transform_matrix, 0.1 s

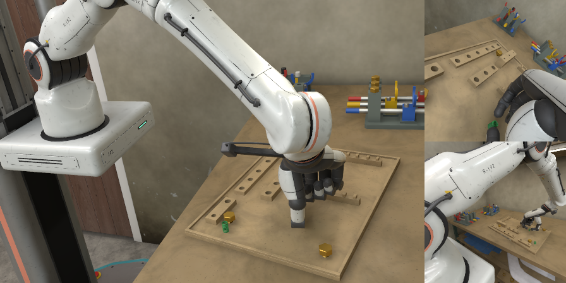R 645 -122 16, 0 0 -100, -5 100 0, 9, tips 24 45 154, 25 89 157, 9 62 105, -14 57 94, -30 55 85. Base. Camera 798 -847 541, -36 83 -42, 93 34 -13
matrix: -0.999 -0.050 -0.004 0.645 -0.050 0.999 0.001 -0.122 0.004 0.001 -1.000 0.016; gripper: 0.009; thumb: 0.024 0.045 0.154; index: 0.025 0.089 0.157; middle: 0.009 0.062 0.105; ring: -0.014 0.057 0.094; little: -0.030 0.055 0.085
base: 0.000 0.000 0.000

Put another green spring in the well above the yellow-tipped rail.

matrix: -0.999 -0.050 -0.002 0.645 -0.050 0.999 0.001 -0.123 0.002 0.001 -1.000 0.016; gripper: 0.008; thumb: 0.024 0.046 0.154; index: 0.025 0.087 0.157; ring: -0.014 0.058 0.094; little: -0.030 0.055 0.084
